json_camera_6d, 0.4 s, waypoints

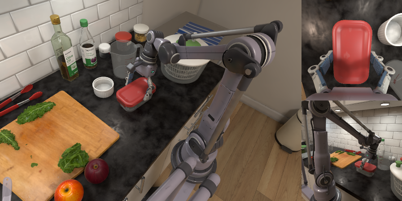R -59 -38 826, -32 78 54, -71 -57 41, 97. Camera 656, 10 -66 -75
{"arm": {"position": [-0.059, -0.038, 0.826], "rotation": [-0.625, 0.257, -0.737, -0.714, -0.570, 0.407], "gripper": 0.097}}

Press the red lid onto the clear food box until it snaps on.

{"arm": {"position": [-0.059, -0.037, 0.827], "rotation": [-0.624, 0.257, -0.738, -0.714, -0.573, 0.403], "gripper": 0.106}}
